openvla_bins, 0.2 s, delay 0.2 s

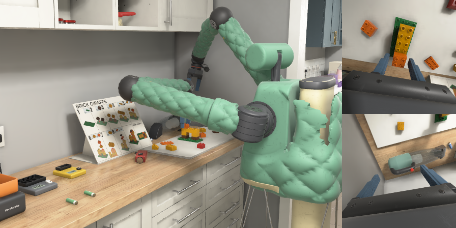R 132 -154 2643, -17 98 12, -52 1 -86, 110. L 79 61 2373, -1 98 18, -55 15 -82, 51. Camera 576, 0 -98 -18

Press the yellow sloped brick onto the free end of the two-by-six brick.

128 128 127 128 128 128 255 128 119 125 128 128 128 117
